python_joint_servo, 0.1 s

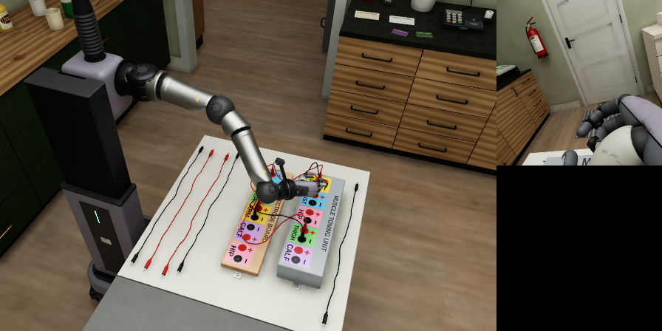R joints 92 91 -49 49 -43 79 138, 51 -766 190, 94 -11 -33, -11 -99 1, 10, tips 15 24 90, 14 56 91, 5 36 62, -8 34 55. Torso joints 825. Base. Camera -942 -895 1185, 68 25 -69, 35 -94 1
arm.servo_j([1.612, 1.588, -0.853, 0.857, -0.745, 1.373, 2.407])
arm.gripper.move(0.010)
arm.move_thumb(0.015, 0.024, 0.090)
arm.move_index(0.014, 0.056, 0.091)
arm.move_middle(0.005, 0.036, 0.062)
arm.move_ring(-0.008, 0.034, 0.055)
torso.move(0.825)
base.move(0.000, 0.000, 0.000)

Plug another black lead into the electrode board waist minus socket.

arm.servo_j([1.571, 1.514, -0.892, 0.969, -0.666, 1.429, 2.395])
arm.move_index(0.014, 0.055, 0.091)
